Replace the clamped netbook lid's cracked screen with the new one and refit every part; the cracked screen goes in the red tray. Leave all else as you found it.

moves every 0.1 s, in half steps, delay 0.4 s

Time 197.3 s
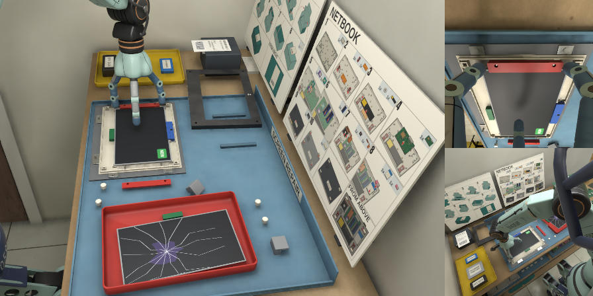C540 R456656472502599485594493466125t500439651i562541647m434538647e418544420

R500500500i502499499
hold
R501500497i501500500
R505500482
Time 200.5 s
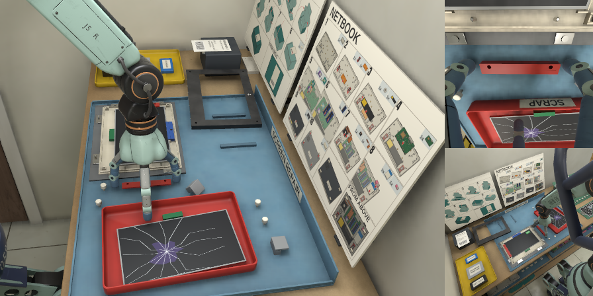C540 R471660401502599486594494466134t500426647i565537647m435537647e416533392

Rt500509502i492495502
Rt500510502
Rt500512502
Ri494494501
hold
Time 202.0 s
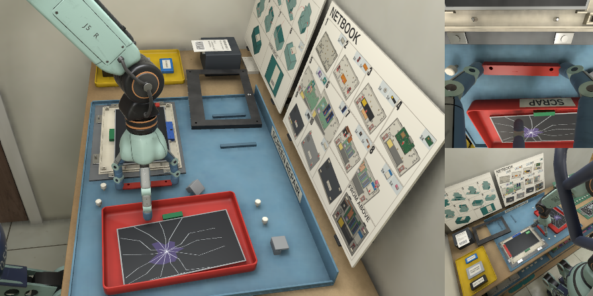C540 R472659401501599486594494466122t500437651i558537648m435537647e416533392

R492490524500422500500
R494496525500418500500
R494498525500418500500
R494500525500420500500
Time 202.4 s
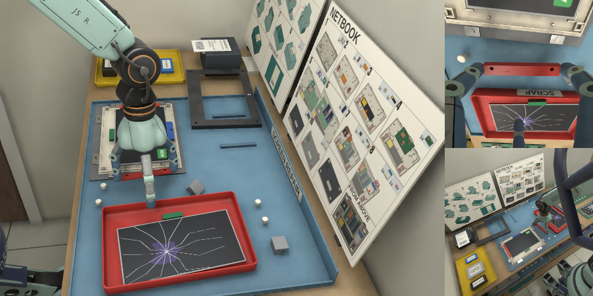C540 R472652402503599486597494475122t500438651i558537648m435537647e410530390

R494500525500418500500
R494500525500418500500
R494500525500418500500
R494500525500418500500
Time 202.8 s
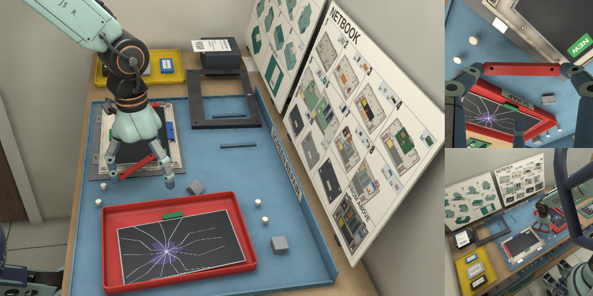C540 R470650408511599491592494540122t500438651i558537648m435537647e406529389

R494500525500420500500
R494500525500418500500
R496500524500418500500
R496500524500418500500
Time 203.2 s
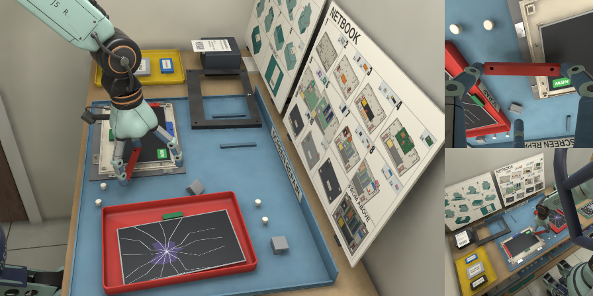C540 R469650413514599498558494581122t500438651i558537648m435537647e404528389

R496500524499418498500
R494500525499418498500
R494500525500418500500
R497500526500418500500
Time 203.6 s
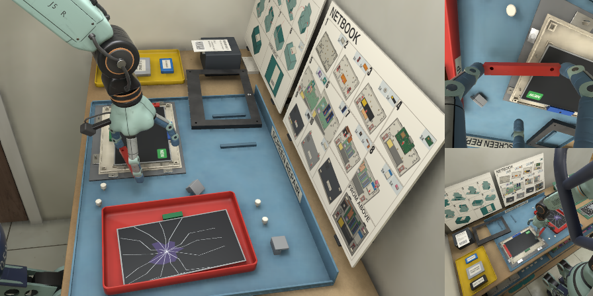C540 R468650419512599506500494600122t500438651i558537648m435537647e404528389

R497500526500422500500
R495504522500428500500
R498516514500452500500
R499526507500476500500
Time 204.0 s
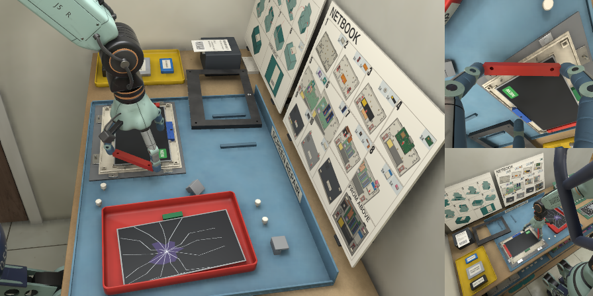C540 R467650425506599513436494577122t500438651i558537648m435537647e406529390

R499520503
hold
hold
hold
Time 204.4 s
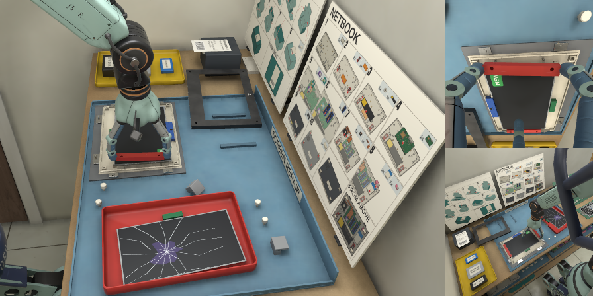C540 R466652430499599514407494537122t500438651i558537648m435537647e410531392

R503504501499500498500
R503506501499498498500
R503508501
R502510499
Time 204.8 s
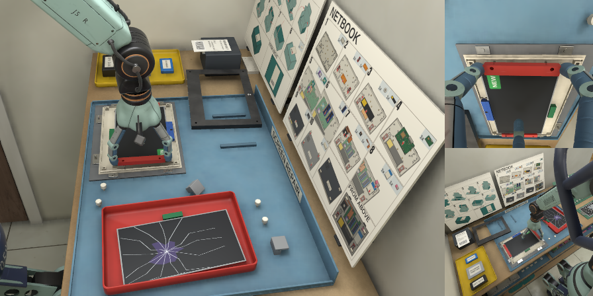C540 R466654430499599514406494534122t500438651i558537648m435537647e412531393

R500508500
R500506500
R500506500
R500506500
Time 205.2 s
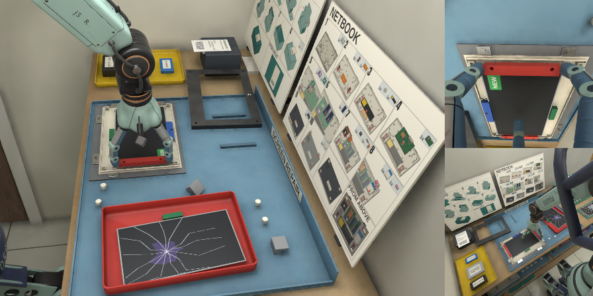C540 R466656430499599513406495533122t500438651i558537648m435537647e413532394

R498506501
hold
hold
R500496500
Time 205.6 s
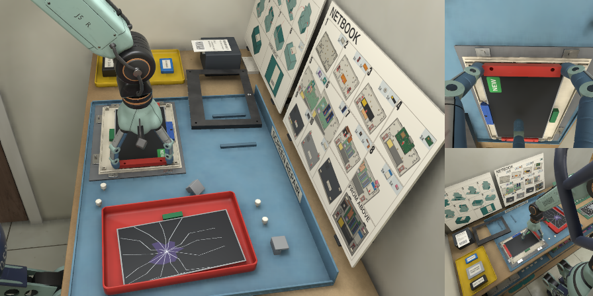C540 R466657430499599513406495533122t500438651i559537648m435537647e414532394

R500490500
R500486500
R500486500t500509501
R500490500
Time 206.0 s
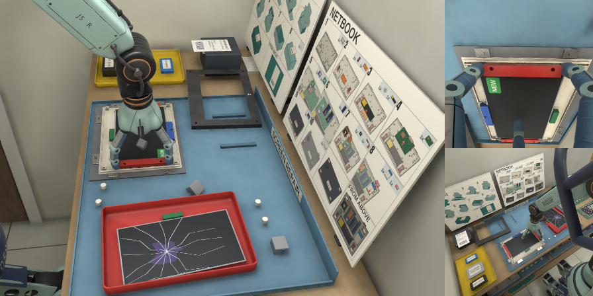C540 R466657430499599513406495533122t500438651i559537648m435537647e414532394

hold
hold
hold
R501506502496500500500
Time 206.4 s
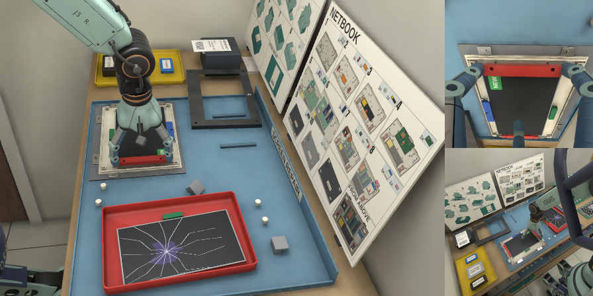C540 R466655430499599513406495533122t500438651i559537648m435537647e412531393

R500510504492502497500
R500512504489502496500
R499512503489500496500
R501506502492500497500
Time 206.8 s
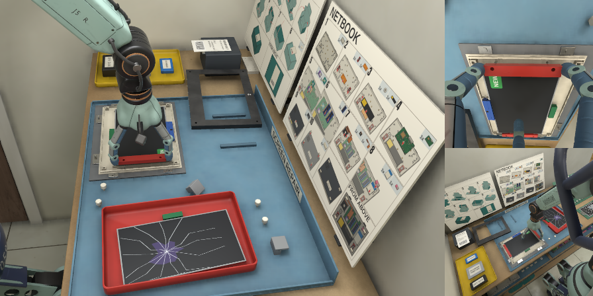C540 R466654430499599513406495533121t500439651i559538648m435537647e412531393

hold
R500500500
hold
hold
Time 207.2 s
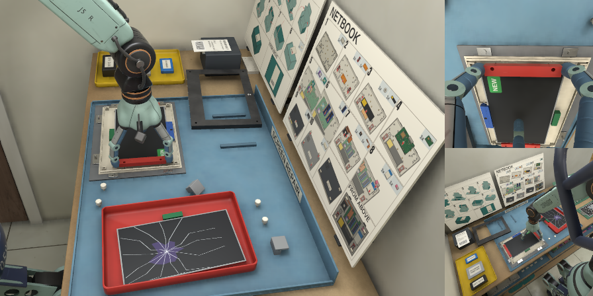C540 R466657431502600506406500534121t500439651i559538648m435537647e413532395

R500502500
R497504499
R497504499
R500504500
R500506500
R500508500
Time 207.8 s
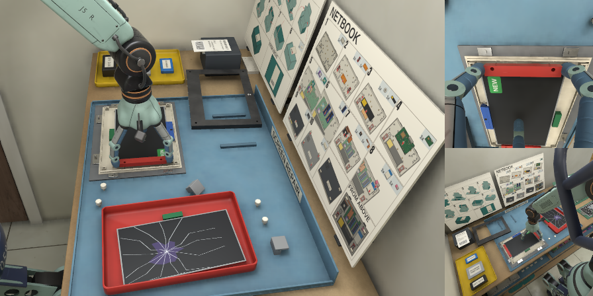C540 R466657431502600505406500534121t500439651i559538648m435537647e414533396

hold
hold
hold
R497500499t500504500i497496501
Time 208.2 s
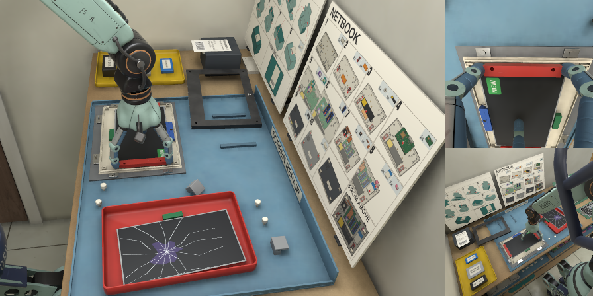C540 R466658431502600505406500534121t500439651i559538648m435537647e414533396

R493500499t500500499i500500501
Rt500498500i502501500m498501500
Rm499500500
R497492499m501500500
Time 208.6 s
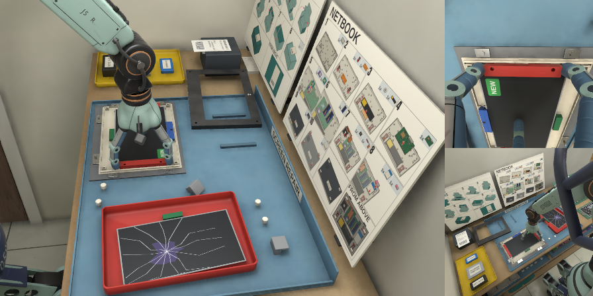C540 R466658431502600505406500534121t500439651i559538648m435537647e415533396

R497480499m501499500
R499468498t500502501m501500500
R500464500
R500478500t500502501
